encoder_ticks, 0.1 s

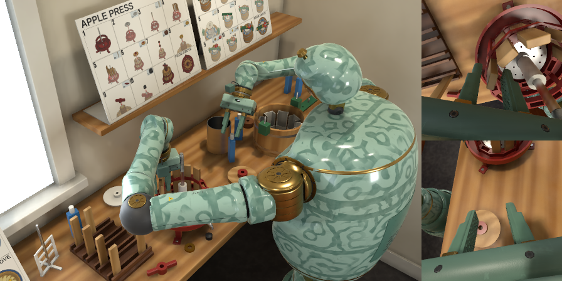R joints 91 46 -87 104 -82 75 -77, 442 -86 184, -17 64 -75, 96 27 1, 41. L joints 88 52 -80 111 -133 117 -11, 451 241 155, 0 0 -100, -50 -87 0, 28. Torso joints 346. Base. Camera -287 916 1057, 51 -63 -59, -77 -63 1
3081,2570,1059,3226,1113,2901,1171,41,3049,2638,1143,3308,534,3380,1921,28,346,0,0,2048

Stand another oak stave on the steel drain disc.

3081,2571,1059,3226,1113,2901,1171,41,3080,2638,1145,3308,546,3408,1909,28,346,0,0,2048
